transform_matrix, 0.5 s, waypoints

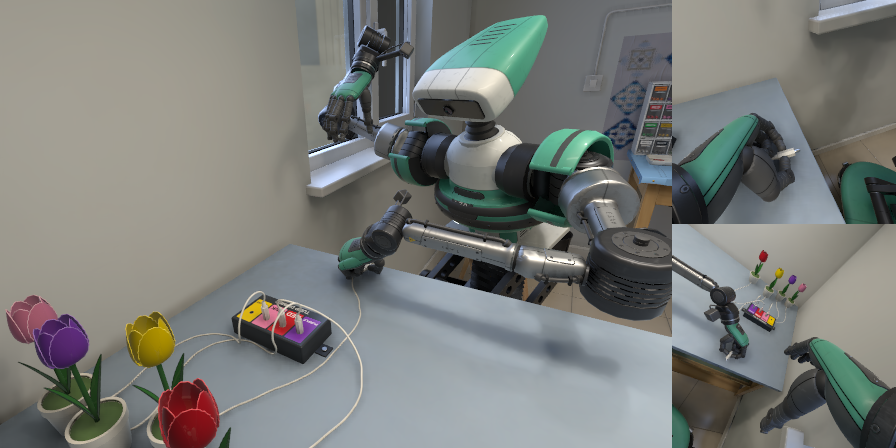R 366 -163 296, 0 0 -100, 96 29 0, 96, tips 15 -12 123, 21 106 124, 4 106 125, -13 107 122, -28 104 102. L 440 -35 4, -41 -20 -89, -45 89 0, 1, tips 18 -35 106, 19 -57 108, 7 -44 69, -10 -40 61, -21 -39 55. Base. Camera 862 532 420, -48 -79 -38, -84 54 -6
right matrix: -0.291 0.957 -0.002 0.366 0.957 0.291 -0.001 -0.163 0.000 -0.002 -1.000 0.296; gripper: 0.096; thumb: 0.015 -0.012 0.123; index: 0.021 0.106 0.124; middle: 0.004 0.106 0.125; ring: -0.013 0.107 0.122; little: -0.028 0.104 0.102
left matrix: -0.795 -0.449 -0.408 0.440 -0.402 0.893 -0.201 -0.035 0.455 0.005 -0.891 0.004; gripper: 0.001; thumb: 0.018 -0.035 0.106; index: 0.019 -0.057 0.108; middle: 0.007 -0.044 0.069; ring: -0.010 -0.040 0.061; little: -0.021 -0.039 0.055
base: 0.000 0.000 0.000

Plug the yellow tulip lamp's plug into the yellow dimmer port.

right matrix: -0.291 0.957 -0.001 0.366 0.957 0.291 -0.001 -0.163 0.000 -0.001 -1.000 0.296
left matrix: -0.830 -0.526 -0.189 0.483 -0.529 0.848 -0.039 -0.024 0.180 0.068 -0.981 0.077; gripper: 0.000; thumb: 0.018 -0.039 0.104; index: 0.020 -0.053 0.106; middle: 0.007 -0.044 0.064; ring: -0.010 -0.040 0.058; little: -0.021 -0.040 0.052
